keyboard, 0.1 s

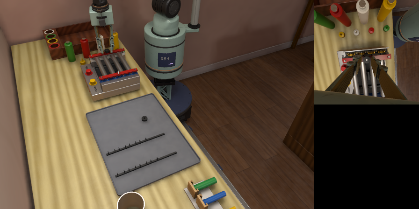R -293 828 1369, 0 100 0, 99 0 17, 39. Base. Camera 980, 0 68 73, 100 0 0

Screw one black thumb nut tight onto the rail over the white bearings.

> q9
